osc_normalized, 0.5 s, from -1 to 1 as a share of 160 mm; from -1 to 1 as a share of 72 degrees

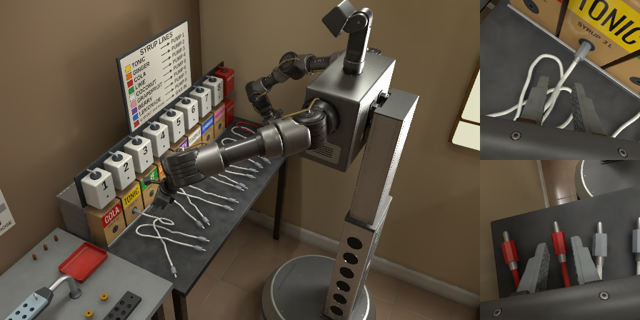R 445 -343 32, -55 -5 -83, -8 100 0, 28. L 579 451 117, 48 23 -84, 45 -89 1, 29. Camera -325 1288 1295, 41 -67 -62, -84 -53 1

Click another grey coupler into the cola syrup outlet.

[0.073, 0.041, 0.164, 0.003, -0.007, -0.050, 0.48, -0.278, -0.009, 0.098, -0.101, 0.068, 0.631, 0.48]
